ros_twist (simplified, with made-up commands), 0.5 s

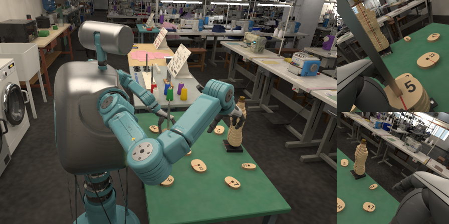R 418 -401 423, 0 31 -95, 100 0 0, 96, tips 15 -11 123, 21 103 125, 4 104 125. L 417 66 129, -8 -30 -95, -97 23 0, 60, tips 15 -12 125, 21 -87 125, 4 -87 125. Base. Camera -101 -995 866, 39 80 -46, 91 -42 4

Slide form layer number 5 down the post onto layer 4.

right_twist: {linear: {x: 0.000, y: 0.000, z: 0.000}, angular: {x: 0.00, y: 0.00, z: 0.00}}
right_gripper: {position: 0.096}
right_thumb: {thumb_x: 0.000, thumb_y: 0.000, thumb_z: 0.000}
right_index: {index_x: 0.000, index_y: 0.000, index_z: 0.000}
right_middle: {middle_x: 0.000, middle_y: 0.000, middle_z: 0.000}
left_twist: {linear: {x: 0.000, y: 0.000, z: -0.008}, angular: {x: 0.00, y: 0.00, z: 0.00}}
left_gripper: {position: 0.060}
left_thumb: {thumb_x: -0.004, thumb_y: 0.070, thumb_z: 0.014}
left_index: {index_x: 0.001, index_y: -0.048, index_z: 0.004}
left_middle: {middle_x: -0.001, middle_y: -0.028, middle_z: 0.004}
cmd_vel: {linear: {x: 0.000, y: 0.000}, angular: {z: 0.000}}
